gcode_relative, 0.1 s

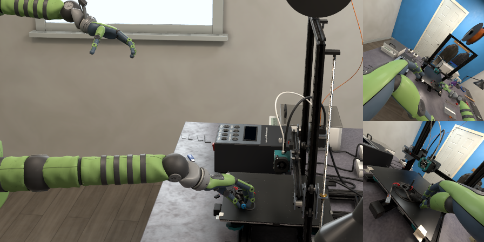R 980 -108 854, 29 18 -94, 85 41 33, 10, tips 20 67 141, 24 93 146, 6 91 144. L 551 254 1224, 35 -81 -48, -88 -46 14, 118, tips 15 27 141, 23 -110 144, 6 -110 144. Camera 1066 -1644 1732, -14 92 -36, 99 14 -1

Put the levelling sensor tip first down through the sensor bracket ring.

T1 G91 G1 X0.4 Y-0.5 Z3.9 A-1.2 B-1.0 C0.5 S0.0
